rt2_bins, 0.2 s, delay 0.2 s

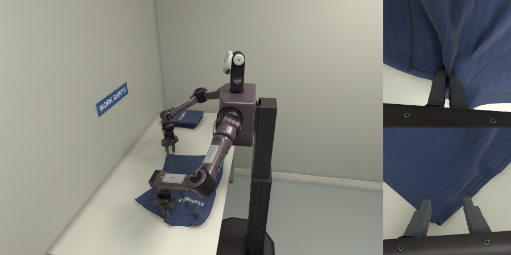R 513 -188 870, 0 0 -100, 55 84 0, 44. L 384 339 815, 1 0 -100, -100 1 -1, 5. Base. Camera -23 1327 1909, 21 -86 -47, -97 -22 -4

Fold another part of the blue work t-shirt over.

0 124 121 128 128 128 101 152 128 128 128 128 128 128 239 128 128 128
